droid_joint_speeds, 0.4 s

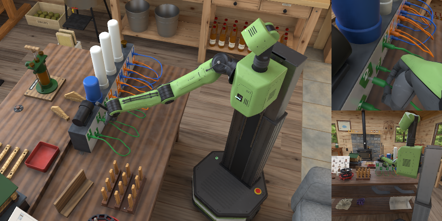R joints 40 33 58 -101 138, 552 -538 900, 46 -14 -88, -81 -47 -34, 0, tips 17 37 106, 19 54 108, 6 45 63, -10 43 56. Torso joints 726. Base. Camera 1105 499 2345, -45 -46 -76, -72 69 0

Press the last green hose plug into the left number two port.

[0.03, 0.01, -0.05, 0.02, -0.02, 1.00, 0.000, 0.008, -0.003, -0.001, -0.005, -0.005, 0.000, 0.000, 0.000, 0.000, 0.000, 0.000, 0.000, 0.000, 0.000, 0.000]
